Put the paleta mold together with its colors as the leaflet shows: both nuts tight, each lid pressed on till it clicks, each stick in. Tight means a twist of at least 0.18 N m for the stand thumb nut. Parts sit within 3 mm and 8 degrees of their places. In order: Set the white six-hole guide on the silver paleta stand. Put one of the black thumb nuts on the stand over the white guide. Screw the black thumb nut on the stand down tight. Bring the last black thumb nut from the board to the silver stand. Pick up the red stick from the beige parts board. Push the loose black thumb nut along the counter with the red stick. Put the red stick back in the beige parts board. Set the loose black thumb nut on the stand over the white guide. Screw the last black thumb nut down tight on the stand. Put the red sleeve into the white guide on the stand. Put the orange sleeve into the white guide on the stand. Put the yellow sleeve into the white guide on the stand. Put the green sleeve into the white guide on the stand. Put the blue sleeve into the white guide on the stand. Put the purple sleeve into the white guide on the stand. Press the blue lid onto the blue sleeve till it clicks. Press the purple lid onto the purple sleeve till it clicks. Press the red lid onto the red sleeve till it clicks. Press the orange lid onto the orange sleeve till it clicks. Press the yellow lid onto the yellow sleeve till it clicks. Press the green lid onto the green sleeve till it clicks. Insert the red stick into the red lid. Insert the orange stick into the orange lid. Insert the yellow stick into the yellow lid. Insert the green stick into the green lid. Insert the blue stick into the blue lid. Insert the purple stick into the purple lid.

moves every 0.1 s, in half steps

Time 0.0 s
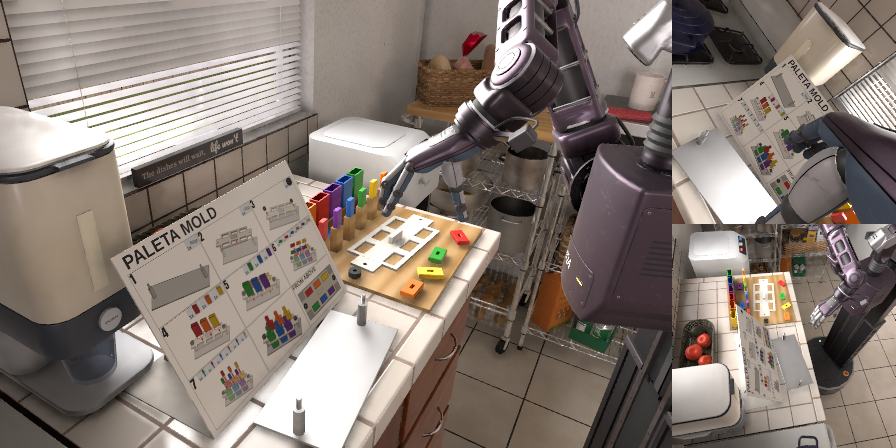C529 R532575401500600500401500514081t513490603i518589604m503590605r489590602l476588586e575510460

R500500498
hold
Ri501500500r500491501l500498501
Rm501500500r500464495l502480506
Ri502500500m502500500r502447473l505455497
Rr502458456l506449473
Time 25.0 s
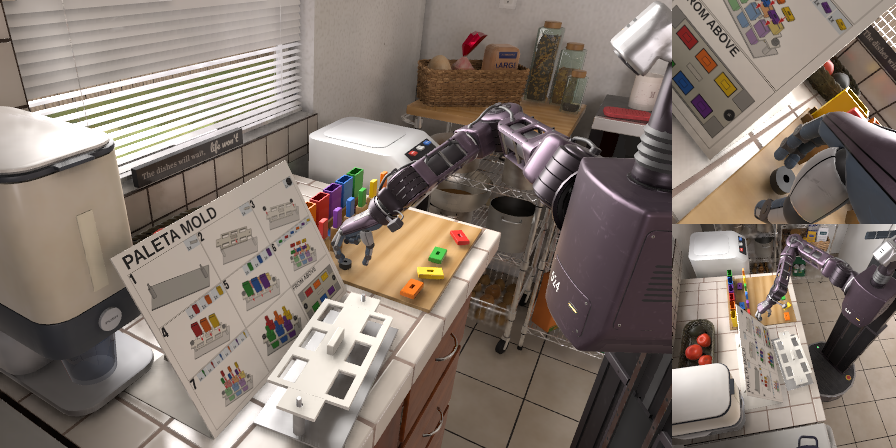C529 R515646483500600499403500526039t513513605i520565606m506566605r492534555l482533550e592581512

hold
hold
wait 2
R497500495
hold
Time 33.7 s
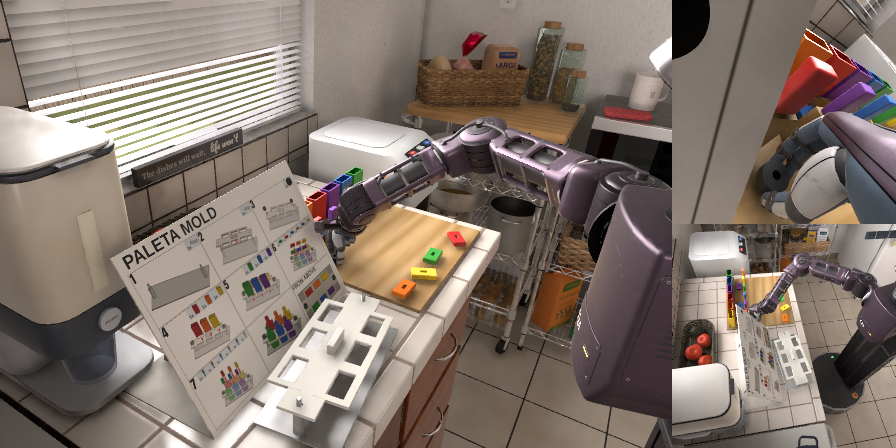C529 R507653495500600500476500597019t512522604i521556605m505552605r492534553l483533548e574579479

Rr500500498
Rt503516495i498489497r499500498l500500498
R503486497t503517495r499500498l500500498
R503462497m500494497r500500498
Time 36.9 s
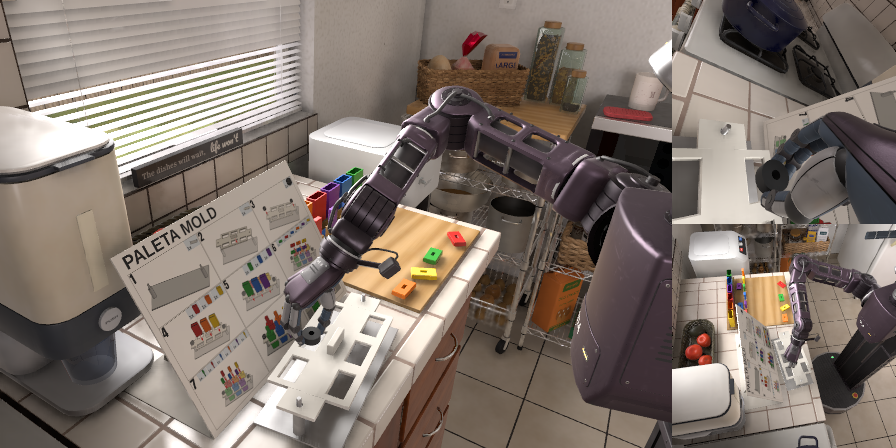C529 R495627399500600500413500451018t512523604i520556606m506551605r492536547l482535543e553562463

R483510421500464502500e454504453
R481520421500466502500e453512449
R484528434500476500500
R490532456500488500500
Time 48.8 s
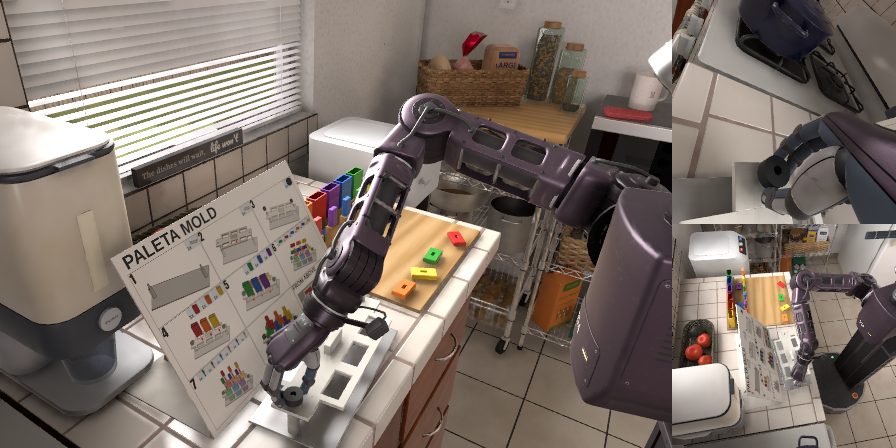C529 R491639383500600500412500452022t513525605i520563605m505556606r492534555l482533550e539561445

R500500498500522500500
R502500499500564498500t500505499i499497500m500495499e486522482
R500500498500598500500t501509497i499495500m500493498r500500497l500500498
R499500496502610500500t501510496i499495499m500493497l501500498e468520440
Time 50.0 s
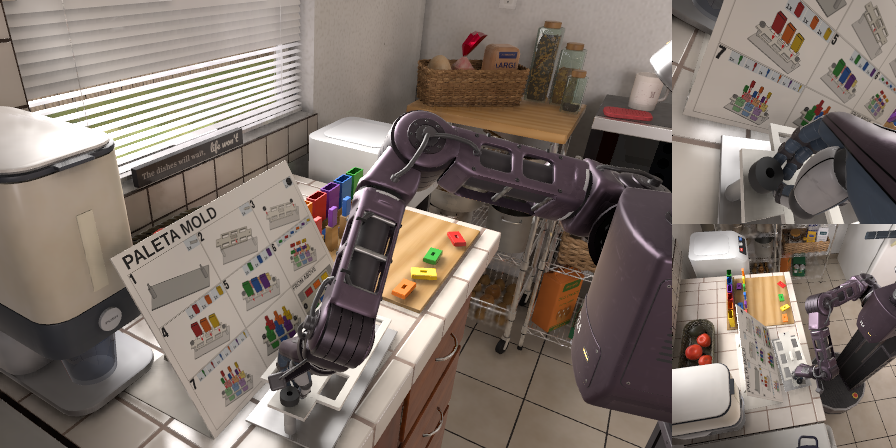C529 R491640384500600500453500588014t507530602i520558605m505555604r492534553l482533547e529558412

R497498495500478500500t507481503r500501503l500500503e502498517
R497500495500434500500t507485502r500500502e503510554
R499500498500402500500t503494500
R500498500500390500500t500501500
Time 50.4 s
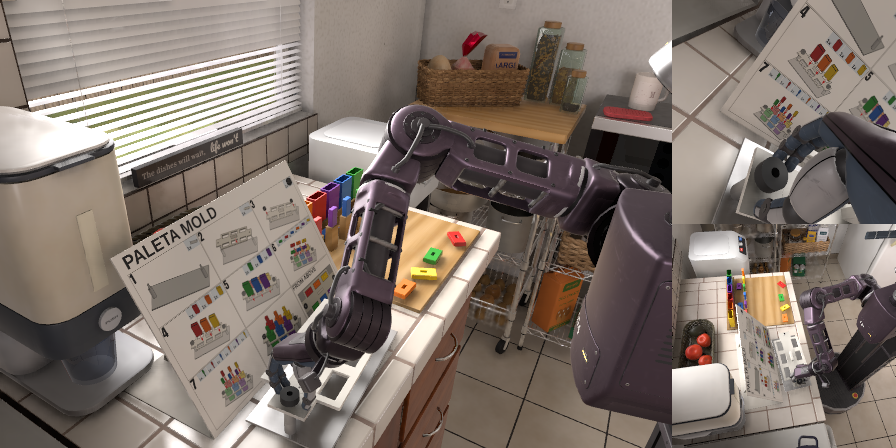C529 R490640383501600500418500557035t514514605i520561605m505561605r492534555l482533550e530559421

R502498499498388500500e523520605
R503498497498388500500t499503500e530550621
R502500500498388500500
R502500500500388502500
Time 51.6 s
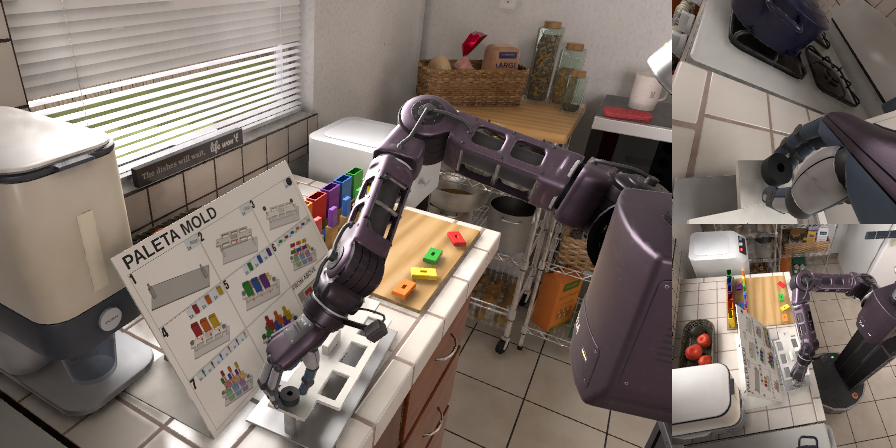C529 R491639383501600500408501462024t513527605i520566606m505561606r492534555l482533550e539562445

R502500499502598500500t500504500e476526465
R500500498502610500500t500504500
R500500498502612500500t500502500e466496415
R503500497502614500500t501507497i499495499m500496498e469464387
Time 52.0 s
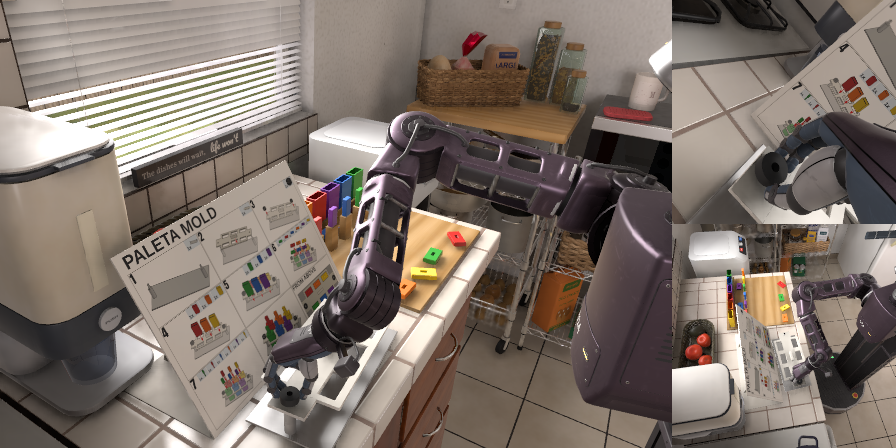C529 R491640383501600499407501536021t511529605i520564606m505561606r492534555l482533550e533565435

R500500498502614500500t503514494i499492498m500492497r500500498l500500498e475464385
R499498498502612500500t504520492i499490498m500490497l501500498e485472389
R499498498502588500500t505515494m500494498e494476410
R497496497502546500500t505502499i500499500m500501501r499500500l501500500
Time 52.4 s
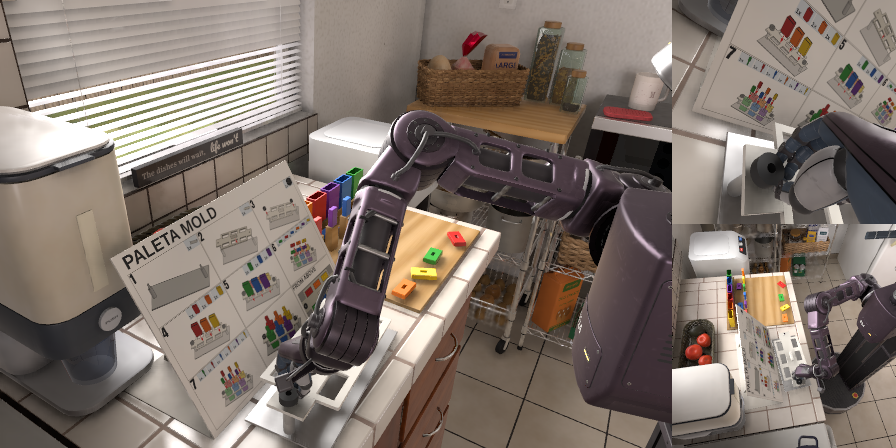C529 R492640383501600500450501587004t508537601i519557604m505551602r492534553l483533548e529559414

R496496499502516500500t504486503i500503501m500508503r500500502l500500501
Rt504481503i500504501m500510503
R497498497t505481502l500500501
Rt505485501l500500501
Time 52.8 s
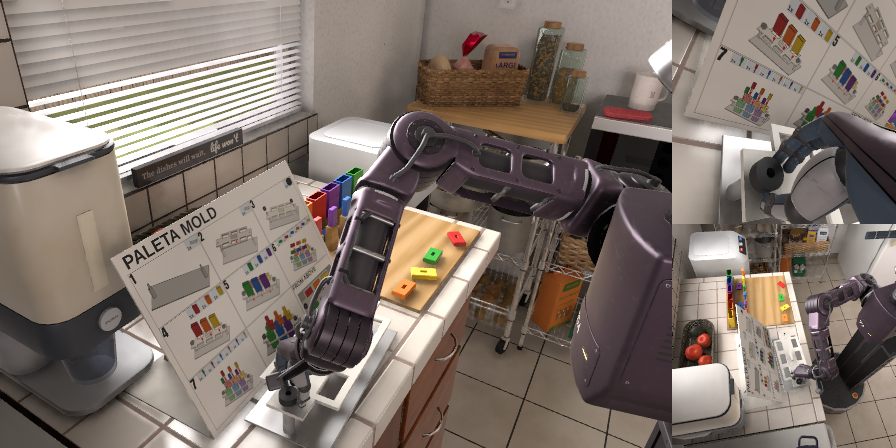C529 R491640383501600500453500588030t512518604i519560605m505561605r492534555l482533549e529558412

Rt502495500l500500501
Rt500501500
hold
R498498500t499503500
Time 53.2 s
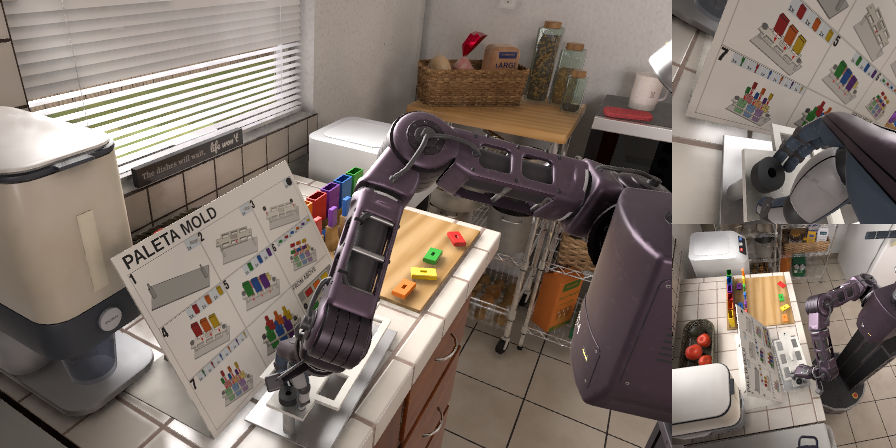C529 R491640383501600500453500588032t513516604i519561605m505561605r492534555l482533550e529558411

R492498500500500502500
R490500500500476502500e500508525
R494500500500432500500e504510565
R498498501500400500500
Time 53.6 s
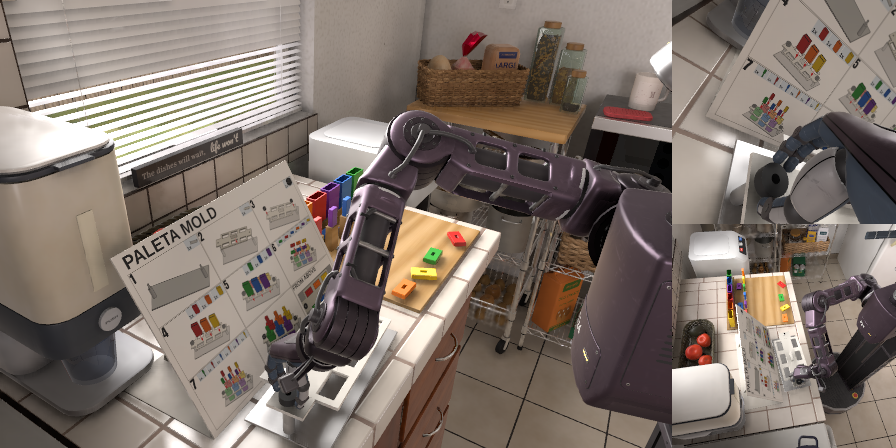C529 R489640383501600500429500570032t513516605i519561605m505561605r492534555l482533550e530560417

R502498500500388502500e520498594
R502500499500384500500e526520610
R503500497500384500500e531536613
R500500500498386501500
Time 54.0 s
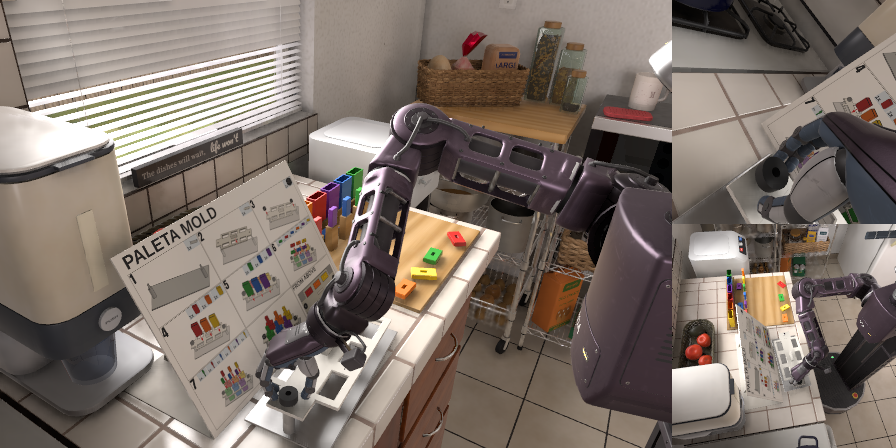C529 R489639383501600501400501497031t513517604i519561605m505561605r492534555l482533550e534563437

R502500499498384500500e531490559
R502498499500408502500t500505500i500495500m500495500
R501496496500450502500i500499500
Ri501499500m500494500
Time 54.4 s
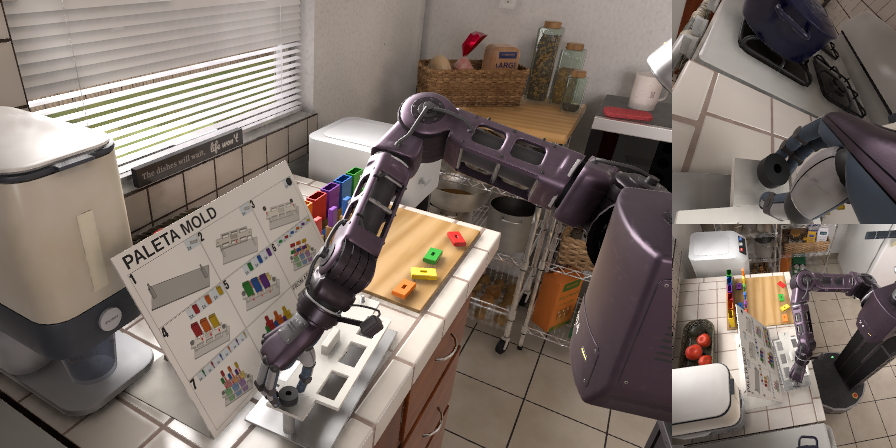C529 R489640383500600501415500448026t513521604i519562606m505557606r492534555l482533550e539560444

R503498497498498500500t500504500m500494500
Rt500504500m500494500
Rt500504500m500500499
R502500499500524498500t500504500e497506497
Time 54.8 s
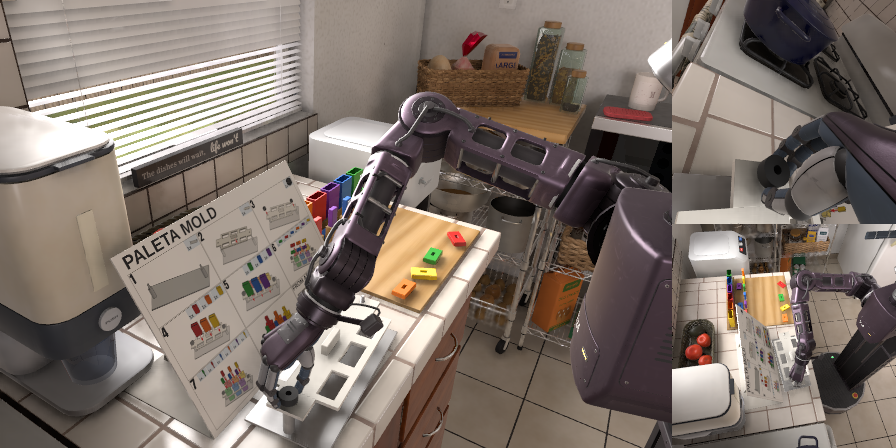C529 R489639383500600500414500449021t513525605i520562606m505556606r492534555l482533550e539560445

R504500499500568498500t499500500i499498500m500498499
R502500499500600500500t500506498i499494499m500493498e479528470
R500500498500614502500t502514495i499490498m500489497r500500498l500500498
R501500496502616500500t503519493i499488497m500489496e465508419
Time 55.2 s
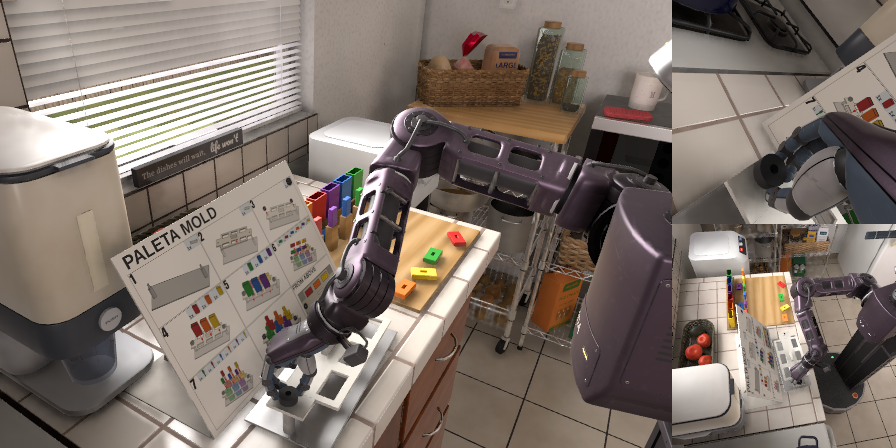C529 R489640384501600499401501515012t510528603i520558605m505547603r492534554l482533549e535565440

R501498494502616500500t504518493i499491498m500493497r500500497l501500498e467474393
R497498495502616500500t505517494i499491498m500496499l501501498e473468384
R495496495502616500500i499492498m500498500r500500498e482472382
R497496495502592500500t507512496i499495498m499500500l500500499e491478403
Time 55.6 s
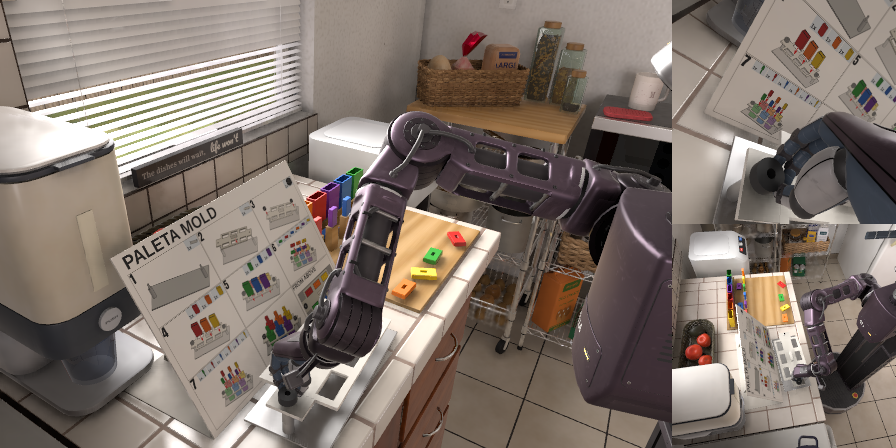C529 R490640384500600499442501581001t506534602i520552604m505543602r492534552l483534547e530561419

R495496495502550500500t507500500i500501500m500507502r500500501l500500501
Rt507487502i500507501m500514502l500500502
Rt507483503i501509502m501516503l500500503
R495498495500476500500t508483503r500500502l500500501e501500519
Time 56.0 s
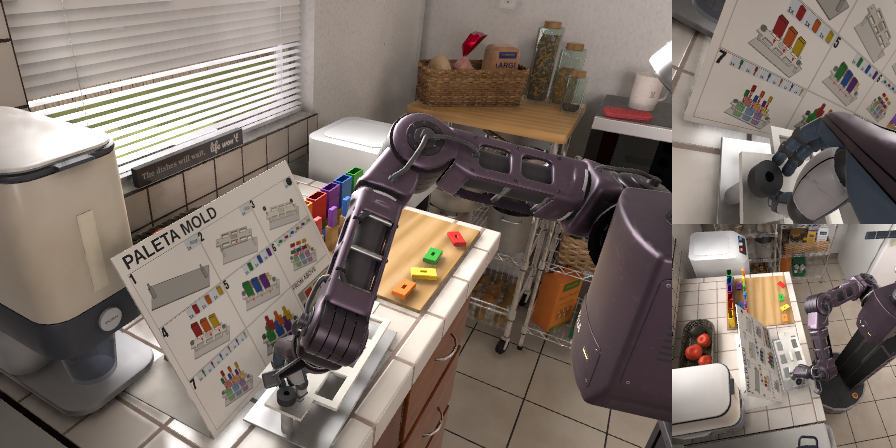C529 R490640384500600500452500588024t508522604i520559605m505559605r492534553l482533549e529559412

R496498493500434500500t508487502l500500501e504510559
R499500496500400500500t507492501i500501500l500500501
R502500500500388502500t501499500r500500501
R504498499500384502500t498503500e527516608
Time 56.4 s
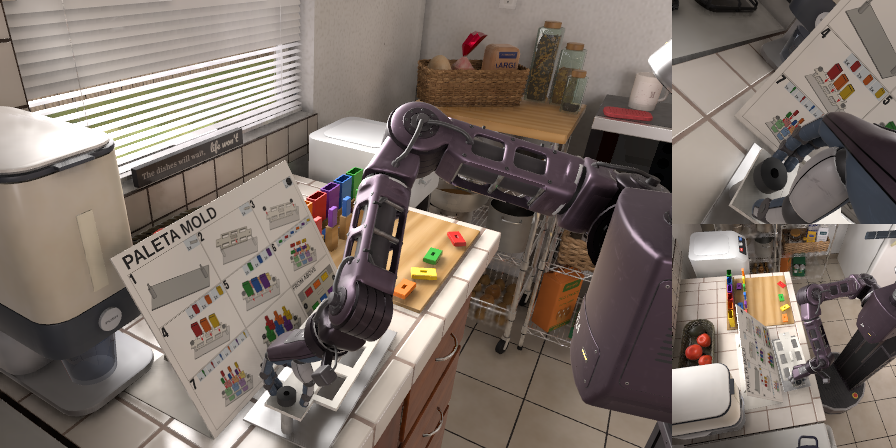C529 R489640383500600500407500537035t515514605i520561606m506561606r492533555l482533550e531559426

R503498497500384500500t498504500e532544617
R500500500500384500500
R500500500500384500500
R503498497498408501500t499506500m500494500
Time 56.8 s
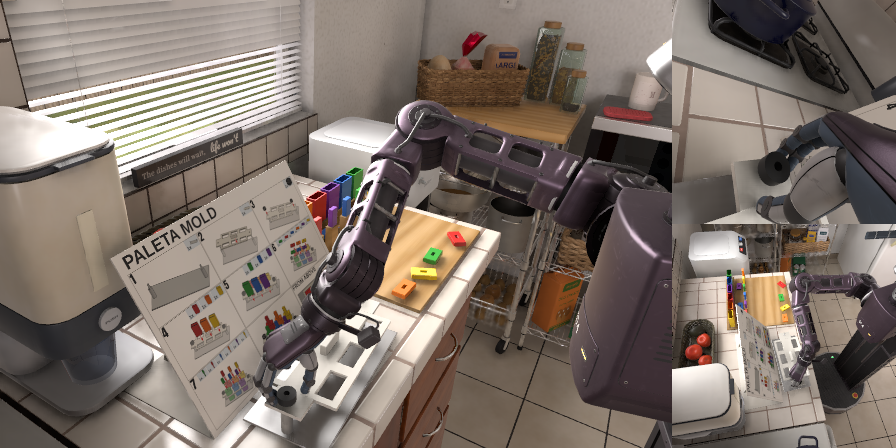C529 R489640384500600501409501459033t513517605i520564606m506561606r492533555l482533550e538564444

R503498495498452501500i500498500
Rt500506500i500498500m500497500
R503498497t500506499m500500499
R503498497500498500500
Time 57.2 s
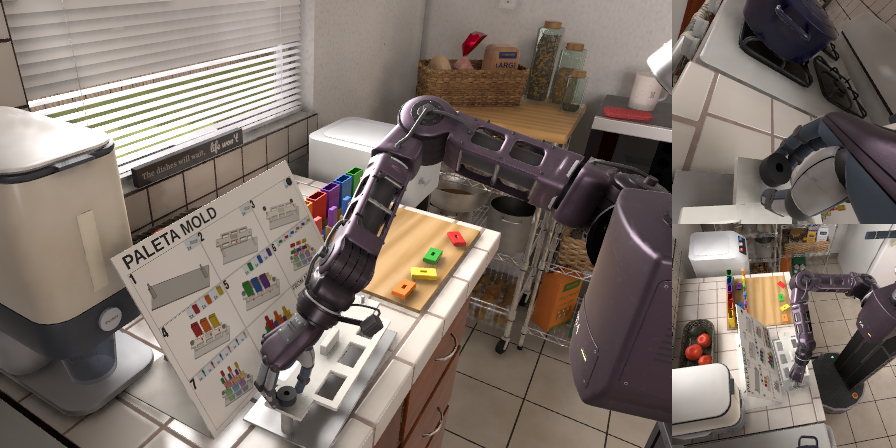C529 R489640383500600500415500448025t513525605i520564606m505559606r492533555l482533550e539562446

Rt500505499
R503500497500522498500t500503500e497506497
R503500497500566498500
R503500497500602500500t500498500i500497499e477526467
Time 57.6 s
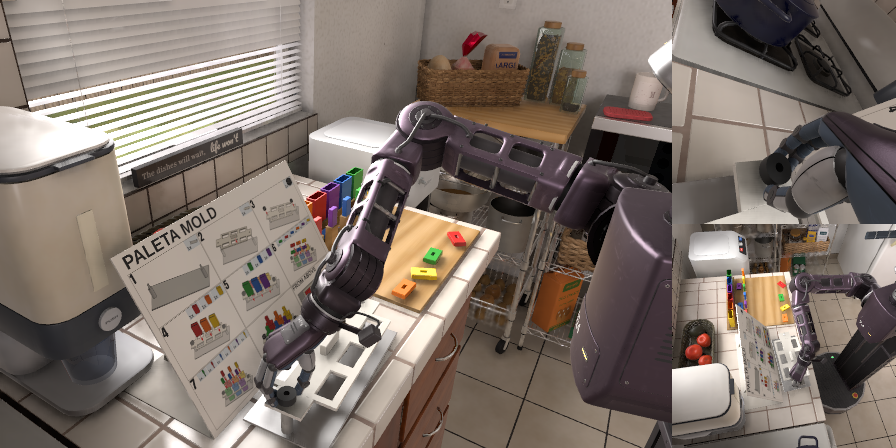C529 R489640383501600500403501474022t512527604i520564606m505559605r492533555l482533550e538564445

R500500498500614502500t501506498i499493499m500495499
R500500498500616502500t502514495i499490498m499492497r500500498l500500498e466506423
R503500497500616500500t503519493i499490498m499491497e468476399
R500498498502616500500r500500497e474458382
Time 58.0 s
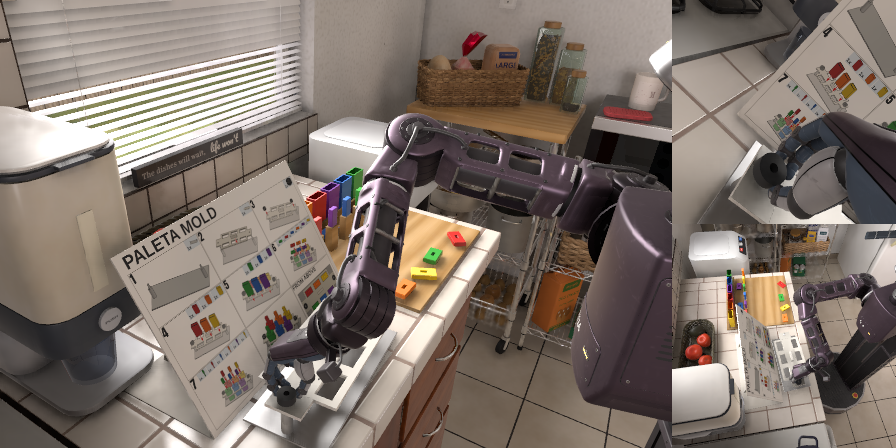C529 R490640384500600499415501553011t509531603i520558605m505551603r492533553l482533548e532565431

R497498497502616499500t506517494i499491498m500496499l501500498e483460378
R495496497502592500500t504507498i500497499m500499500r500500499l500500499e492472401
R495496497502550500500t501496501i500503501m500502501r500500501l500500501
R495496497502518500500t502493502i500506501m500505501
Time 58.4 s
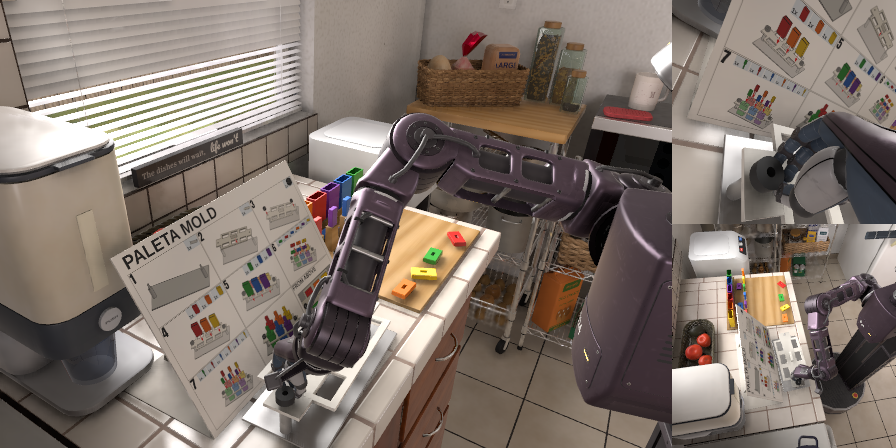C529 R490640384500600500452500588008t506533602i520557605m505550603r492533552l482533548e529559413

Rt503491502i500508501m500507501
Ri500504500
R499498496i500499500
Rt504496501i500498500
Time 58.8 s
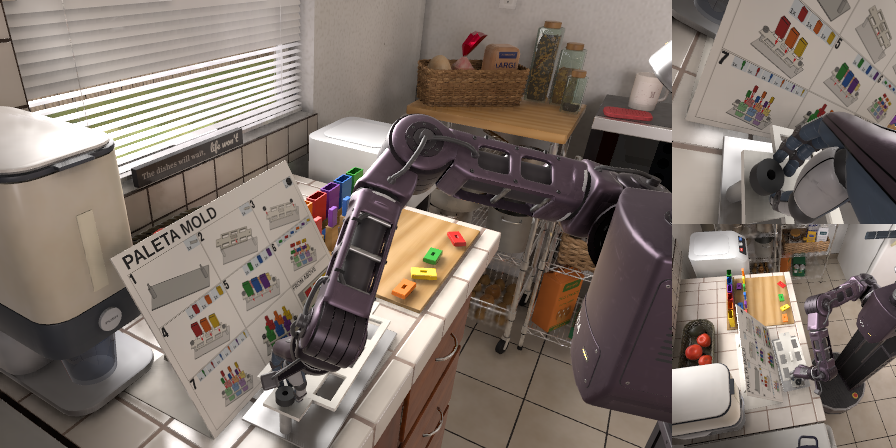C529 R489640384500600500453500588019t506527603i520561605m505556603r492533553l482533548e529560412

Rt505497500
Rt505497500
Rt505498500
Rt505499500
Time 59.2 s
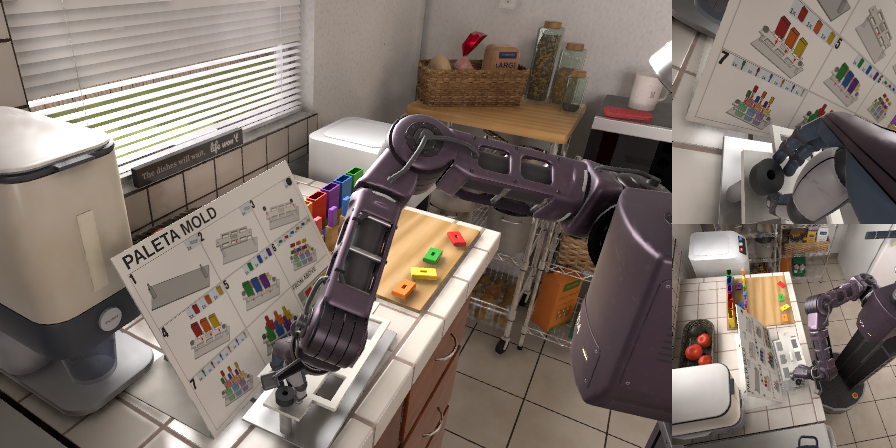C529 R489640384500600500453500588022t508524603i520560605m505556603r492533553l482533548e529560412

hold
hold
hold
Rt504501501
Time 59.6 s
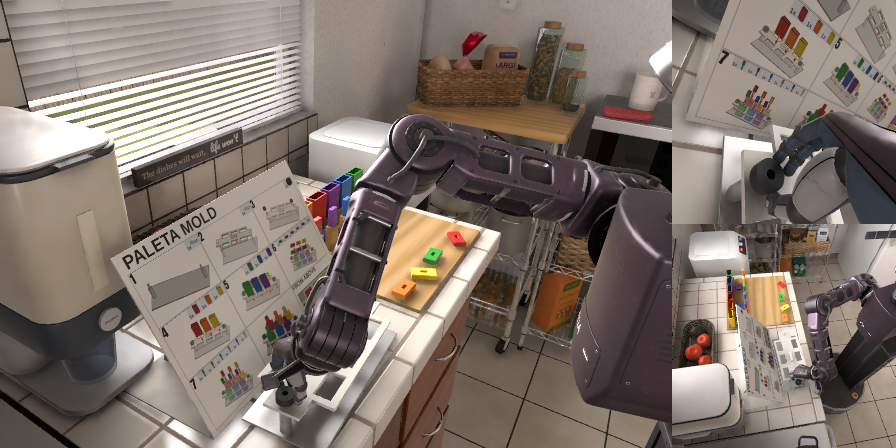C529 R489640384500600500453500588022t509523603i520560605m505556603r492533553l482533548e529560412

R495498497t504502501
R491496496
R489496495500476502500t504503500e500500515
R491498496500434502500e504510559
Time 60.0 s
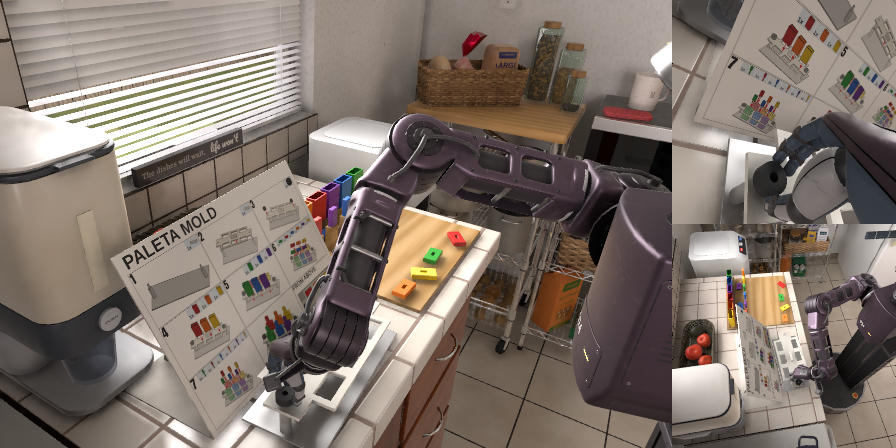C529 R488639383500600500442500582025t508521604i520560605m505556603r492533553l482533548e529560413

R492498498500404502500t505506499e511498579
R496498501500392500500e519494589
R498498500500388500500t504508498e523520605
R498500500500388500500t502509498e530544617
